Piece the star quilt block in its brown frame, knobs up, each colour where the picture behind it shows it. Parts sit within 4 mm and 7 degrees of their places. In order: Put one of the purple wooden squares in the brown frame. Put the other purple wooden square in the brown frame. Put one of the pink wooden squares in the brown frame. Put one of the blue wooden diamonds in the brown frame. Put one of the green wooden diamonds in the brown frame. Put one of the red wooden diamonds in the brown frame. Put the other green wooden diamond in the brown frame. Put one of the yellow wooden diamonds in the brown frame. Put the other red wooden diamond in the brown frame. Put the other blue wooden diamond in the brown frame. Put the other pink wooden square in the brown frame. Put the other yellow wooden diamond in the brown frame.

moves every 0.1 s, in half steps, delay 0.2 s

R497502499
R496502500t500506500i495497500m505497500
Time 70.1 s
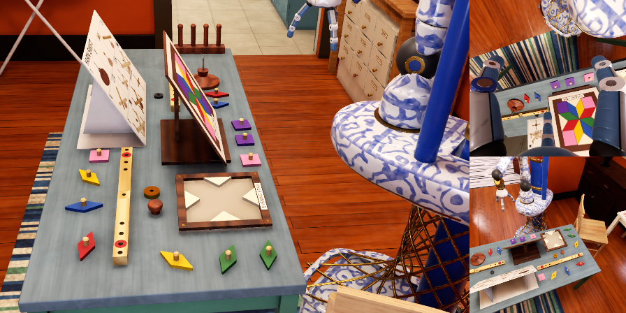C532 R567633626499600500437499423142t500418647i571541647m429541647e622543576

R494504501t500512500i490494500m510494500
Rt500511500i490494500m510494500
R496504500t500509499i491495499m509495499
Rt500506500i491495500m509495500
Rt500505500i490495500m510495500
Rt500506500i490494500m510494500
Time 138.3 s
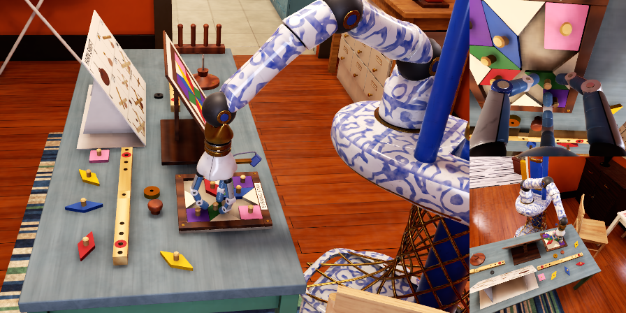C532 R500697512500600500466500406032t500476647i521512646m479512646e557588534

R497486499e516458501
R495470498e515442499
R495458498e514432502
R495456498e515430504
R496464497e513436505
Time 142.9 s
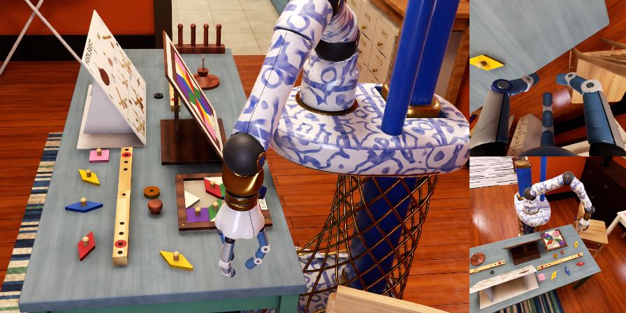C532 R510686452500600500557500418032t500476647i521512647m479512646e537571505

R416518557500476500500
R434522543500482500500e478502513
R458522527500488500500
R474520515500492500500
R487516509500494500500
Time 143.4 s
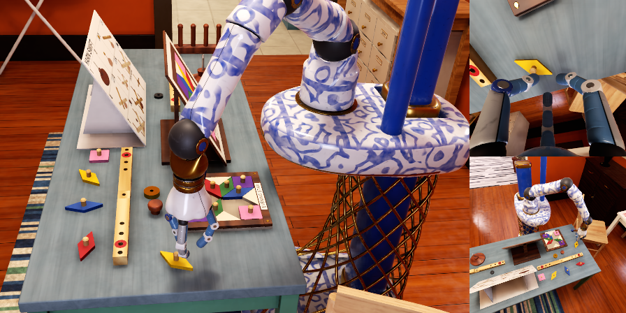C532 R487690467500600500575499434032t500476647i521512647m479512646e521573512

R493510504
hold
hold
hold
hold
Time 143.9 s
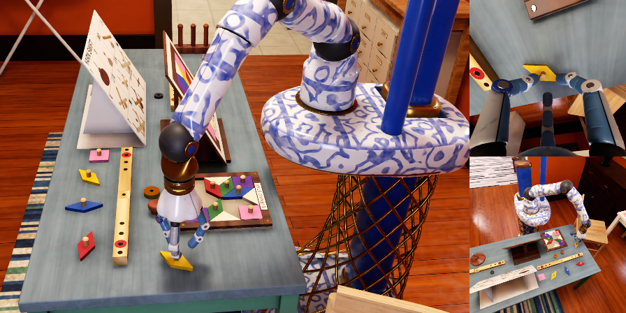C532 R483693469500600500578500437032t500476647i521512647m479512646e518575513

R497502504
R498502505
hold
R496502502
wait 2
R489506501
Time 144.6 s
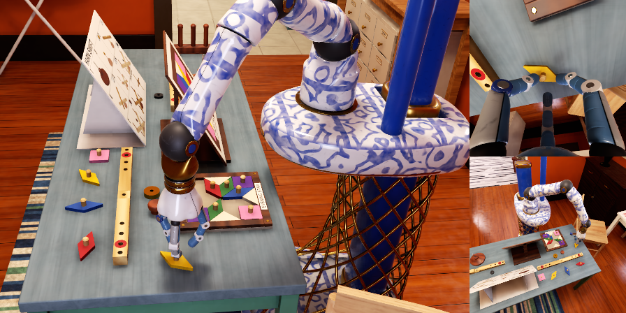C532 R483693470500600500578500437032t500476647i521512647m479512646e518574513

R481510503
hold
hold
hold
R496516502t500506500i495497500m505498500
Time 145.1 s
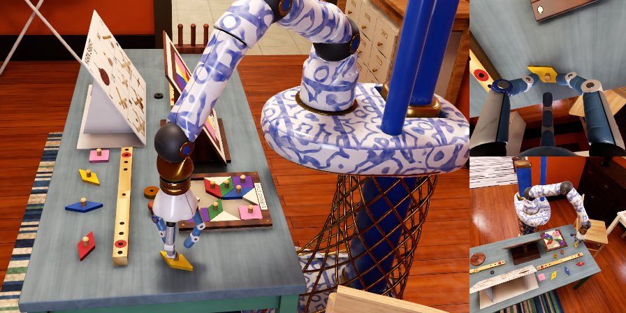C532 R481693470500600500578499437032t500476647i521512647m479512646e517576513

R496528502t500512500i490495500m509495500
R496530502i490495500m510495500
R497524499501500502500t500504498i495497498m505497498
R497516499t500502500i498499500m501499500
Rt500501500i499499500m501499500
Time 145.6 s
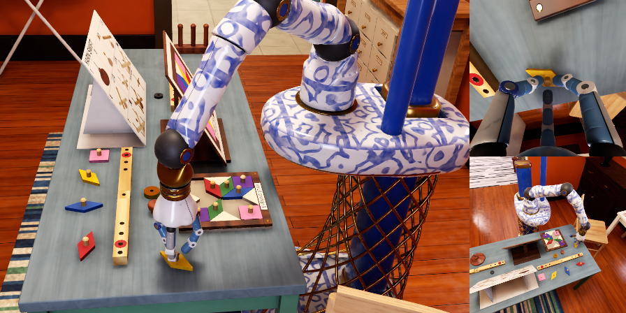C532 R481698470501600500578500437016t500485647i514508647m485508647e516579512

R496504502t500506498i495497498m505497498
Rt500508496i490494495m510495495
Rt500509496i489494494m511494494
hold
R497500499t500507497
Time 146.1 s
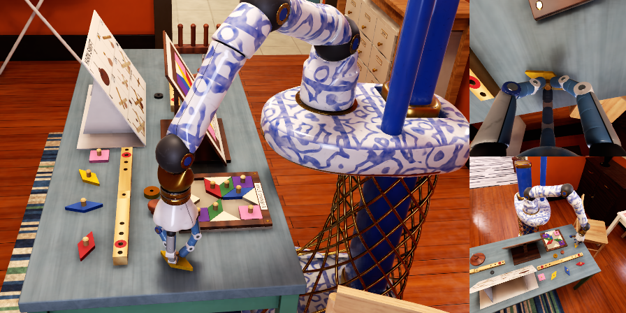C532 R481699470500600500578500437009t500488646i511506646m488507646e516580512

R497488499
R500474504499498498500
R509460518499494498500
R519452535500490500500
R538456559500486500500
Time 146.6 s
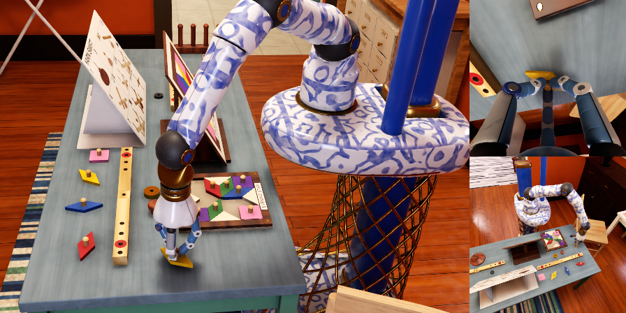C532 R481696470500600500578500437008t500489646i510506646m489507645e517577513

R554468583501484497500
R561482597501484497500
R566490603501482497500
R568494607502482499500
R567496605502482499500
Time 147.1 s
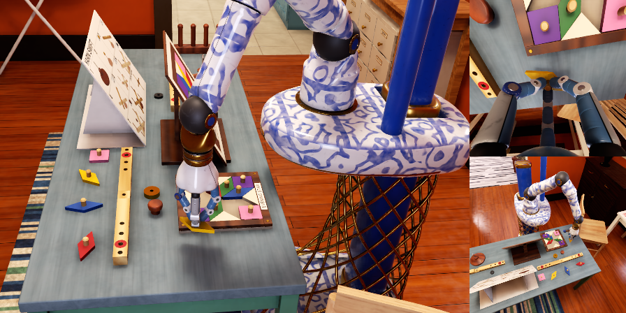C532 R493686487499600499585500448008t500489646i510506646m489507645e522560524

R564504600501482497500
R557512590501484497500
R543524570501488497500
R527532547501490497500
R512532525
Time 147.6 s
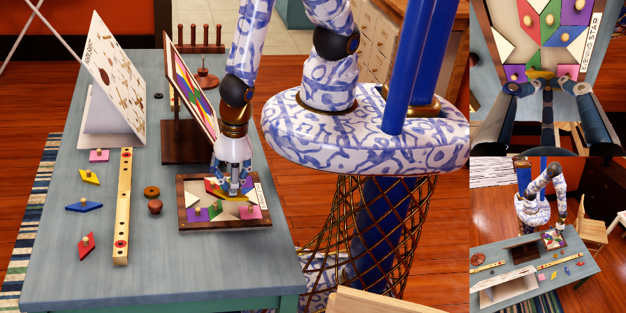C532 R510686514499600499593500462008t500489646i510506646m489507645e526549536

R503528510502498499500
R499520503
R497512499
hold
R496502502
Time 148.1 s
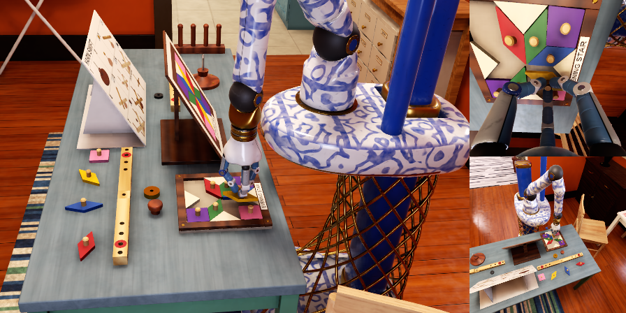C532 R514693520500600500594500467008t500489646i510506646m489507645e522552534

hold
hold
R495508504
R495514507
R495514507
R495510504500498500500
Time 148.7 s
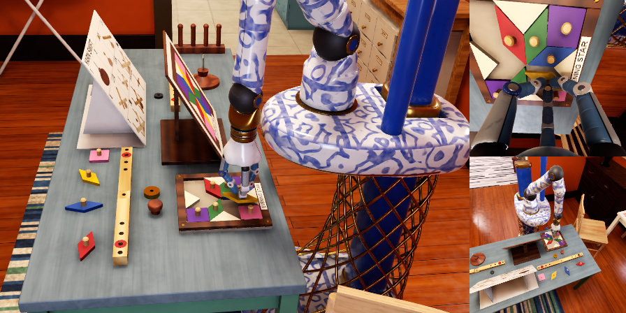C532 R514694521500600500594500467008t500489646i510506646m489507645e521553534

R496510502
R498512501500500500500
R499514503500502500500
R501512502500504500500
R501510502
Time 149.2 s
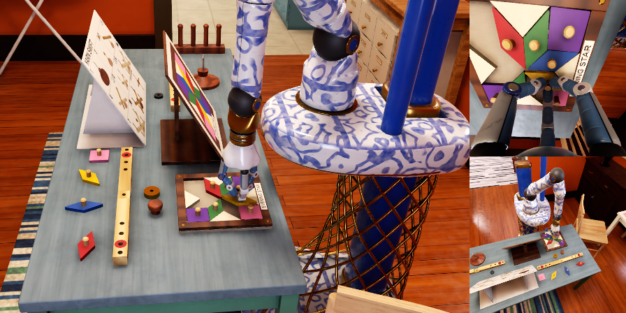C532 R514696521500600500594500467008t500489646i510506646m489507645e519555532

hold
R498504501
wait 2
Rt500505497i493496496m507496496
Rt500502499i498499499m502499499
Rt500499500i501500500m499500500
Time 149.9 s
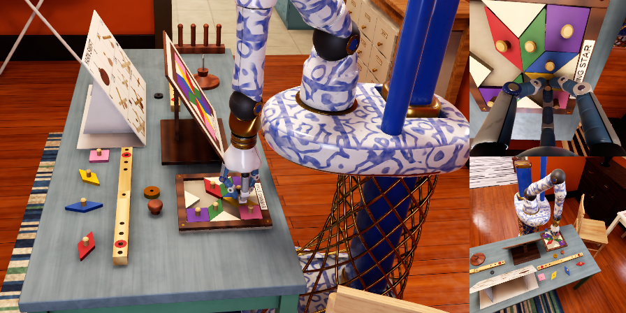C532 R515698521500600500594500466008t500489646i510506646m489507645e519557531

Rt500499500i501501500m499501500
Rt500498500i502501500m499501500
Rt500498500i502501500m498501500
Rt500493500i505503500m495503500
Rt500490500i508505500m492505500
Rt500491501i508504501m493504501
hold
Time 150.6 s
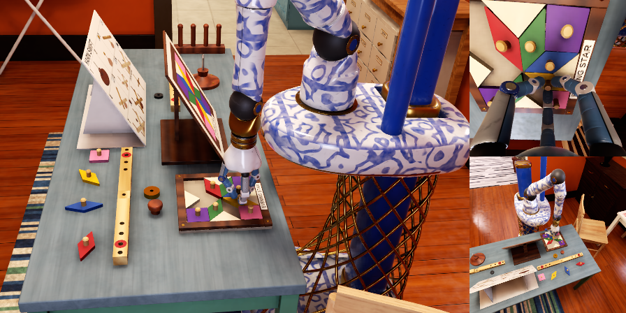C532 R515698521500600500594500466015t500485646i513508646m486508646e519556531

Rt500497500
hold
R496500502t500499500
R496490502
R496478500500502500500
R481466494500510500500
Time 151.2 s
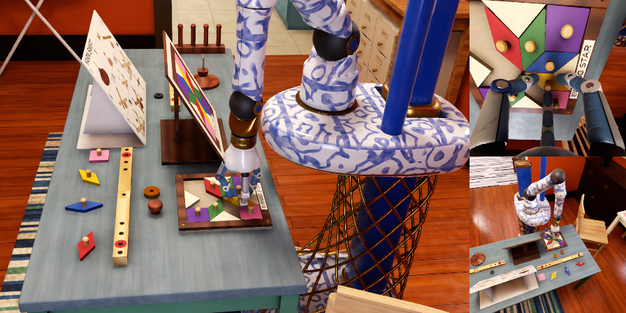C532 R514698521500600500594500466033t500475646i521512647m479512647e519556531

R463460484499520498500
R434468470499528498500e526478507
R410480457502534499500e513498489
R395492449502538499500e497514479
R383500448500540500500
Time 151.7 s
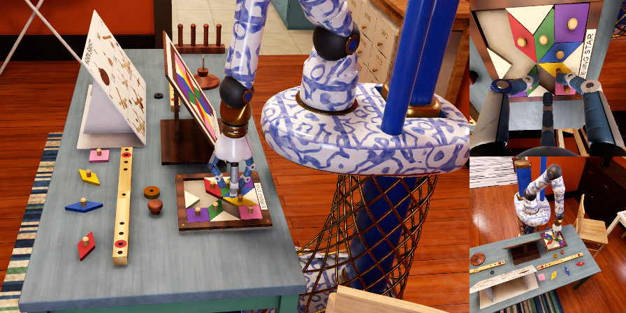C532 R507689518500600499588500453033t500475647i521512647m479512647e522551536

R380504445499542503500
R381506444499542503500
R383506444501542502500
R382506446501542502500
R379504444499542503500e480560463
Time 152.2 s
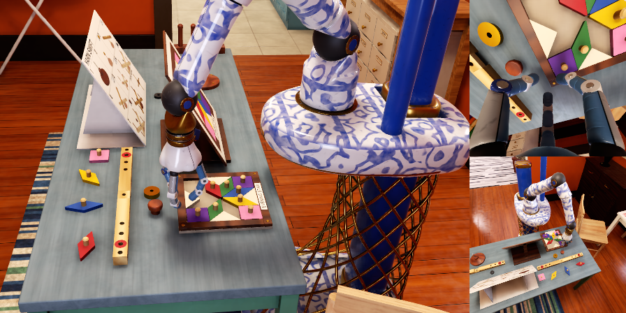C532 R480688504501600500568500427033t500475647i521512647m479512647e514562530

R381506444499542503500e479568466
R383508444499542503500e474582470
R390512447497538504500
R405518455495532507500
R421524465494526510500
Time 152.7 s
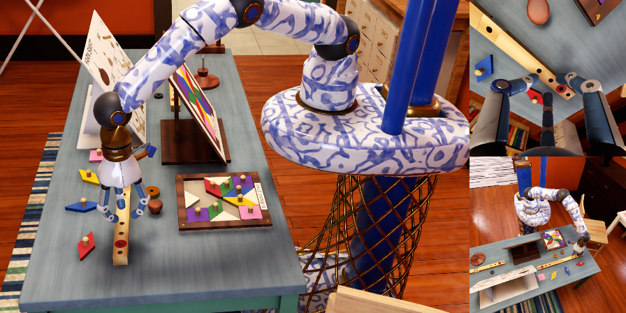C532 R447688487502600501531500405033t500475647i521512647m479512647e503585521

R446526475492518511500
R466526485494512510500
R479518493495508507500
R488514497
R490508498
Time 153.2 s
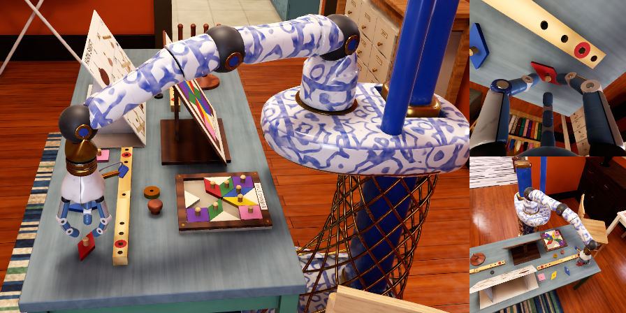C532 R431692479496600497510497401033t500475647i521512647m479512647e497606522

hold
hold
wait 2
R494516496t500503500i497498500m503498500
R494530496499500503500t500509500i492496500m507496500
R494534496t500510500i492496500m508495500
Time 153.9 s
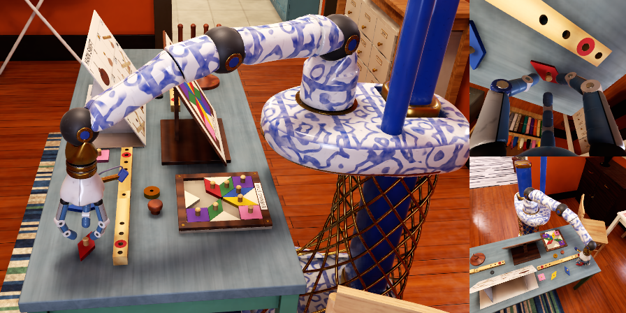C532 R430694479494600496509496400033t500475647i521512647m479512647e497607522

R494526496500500500500t500504499i494497498m505497498
R492518497t500502500i498498500m502499500
Rt500502500i499499500m502499500
Rt500504499i496497499m504498499
Rt500502500i498499500m501499500
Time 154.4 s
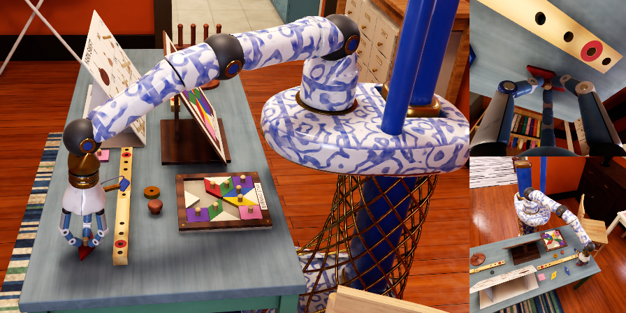C532 R431699479493600496509496400016t500484646i513508646m486508646e497610521

Ri498499499m502499499
Rt500504498i495497497m505497497
R493502499t500507497i491495495m509495496
R493488499m508495496
R495472498501498497500
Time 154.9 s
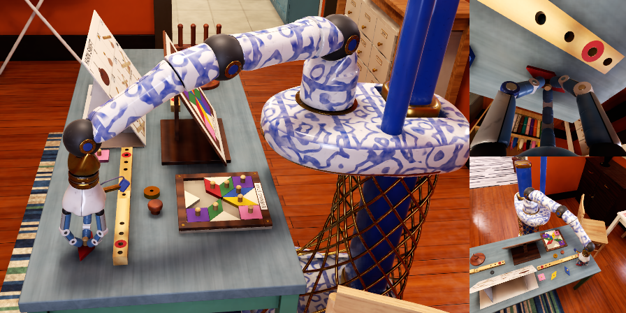C532 R430700479493600495508496400010t500486646i511506646m489507646e497610521

R505452502505492491500
R520440510509488487500t500506497
R547444524508486489500i492495496m508496496
R572456534504482494500t500507497
R597470544503480496500i492495495e573342500
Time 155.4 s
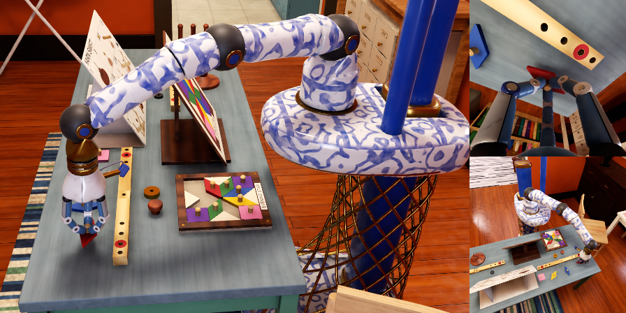C532 R433690480498600498513499401007t500488646i510506645m490506645e497603522

R614482551501478497500e579358506
R619492553501478497500
R620496555501478497500
R619496556503476496500
R620496555503476496500
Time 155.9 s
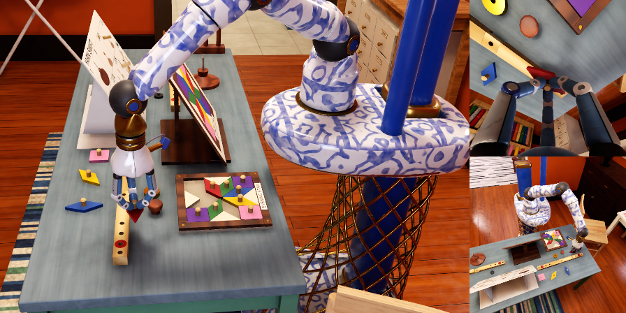C532 R460682492499600499531499405007t500488646i510505645m490506645e511570524

R622498554501476497500
R618502554501478497500
R607512550501480497500
R595524545501482497500
R570540533501484497500
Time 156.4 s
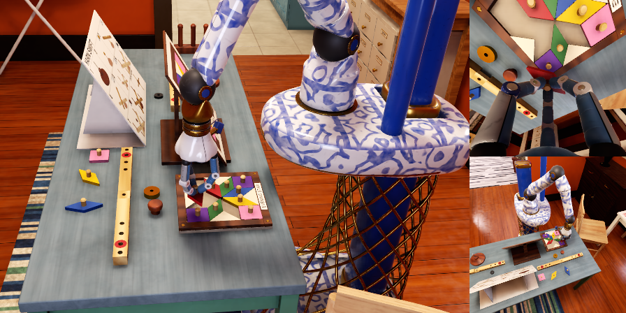C532 R492681506499600499551500414007t500488646i510505645m490506645e525552532

R544550521501486497500
R519546511
R504536505502496499500
R496522502
R496512502
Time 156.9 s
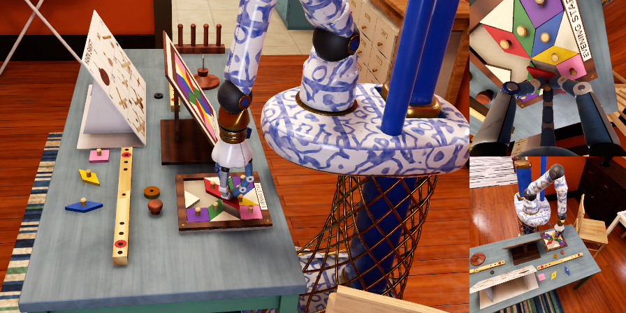C532 R509691513500600500561500421007t500488646i510505645m490506645e524553531

hold
R498504501
hold
hold
R502508504494500501500
R505512506489498505500
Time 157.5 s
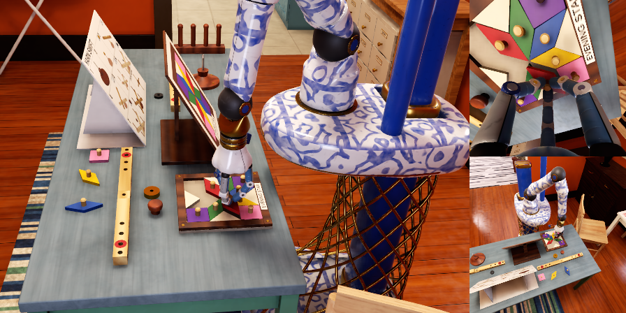C532 R509694513500600500562500422007t500488646i510505645m490506645e523555529

R503512505
R501510502m507495496
R497510499
R496510500
R496512502
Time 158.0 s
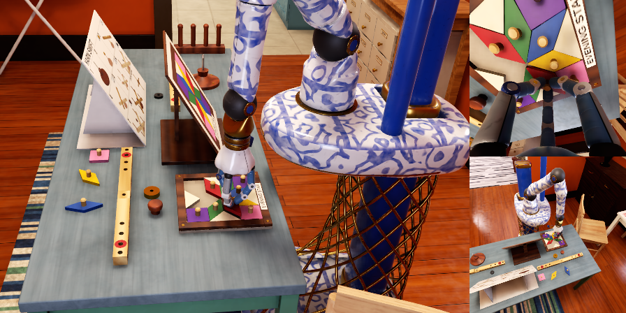C532 R510696514497600496563498422007t500488646i510505645m490506645e520556531

R498514501
hold
R498506501
hold
hold
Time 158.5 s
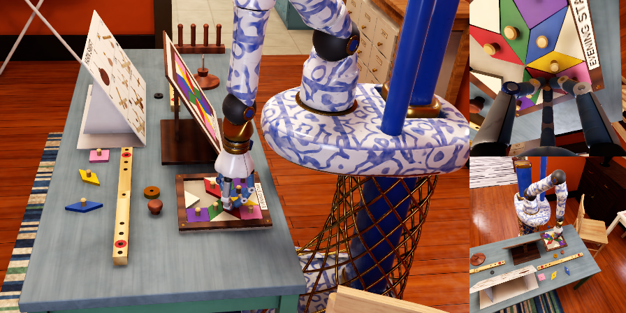C532 R509698514497600496563498422007t500488646i510505645m490506645e519557530

hold
Rt500503498i496498498m504497498
Rt500501500i499500500m501500500
Rt500499500i501500500m499501500
Rt500498500i501501500m498501500
Rt500498500i502501500
Rt500497500i502501500m498501500
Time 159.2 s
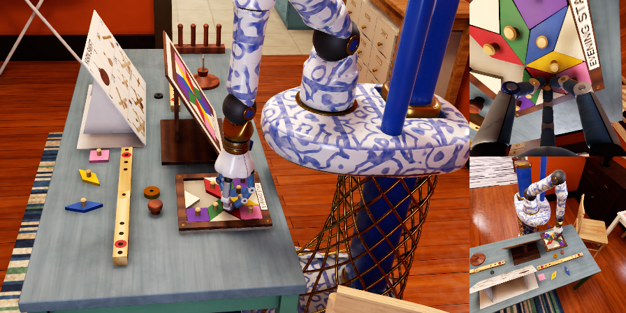C532 R510698514497600496563498422010t500486646i511506646m489507646e519558530

Rt500491500i508505500m492504500
Rt500491500i509505500m492505500
Ri508504501m493504501
Ri504503501
Rm498501501
